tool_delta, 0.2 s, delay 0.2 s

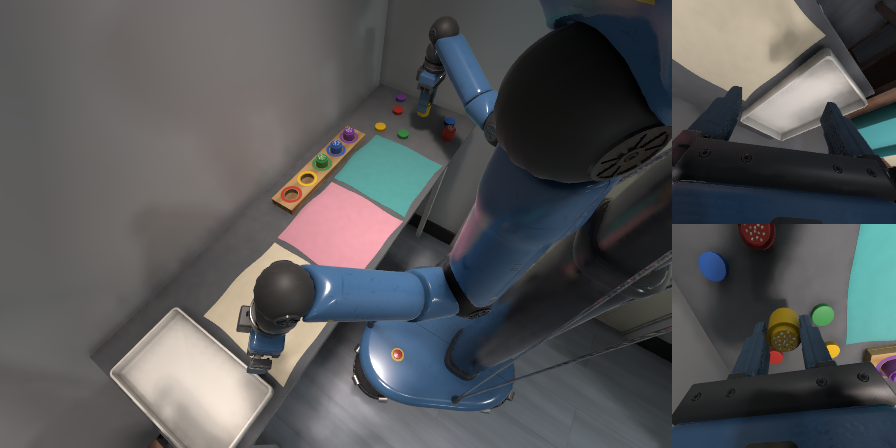R 286 648 907, 0 100 0, -58 0 -82, 37. L -140 589 155, -33 95 0, -2 0 -100, 94. Base. Camera 748, -1 83 56, 100 1 0

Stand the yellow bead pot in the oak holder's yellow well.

R472572496500500500494 L500500500 B500500500
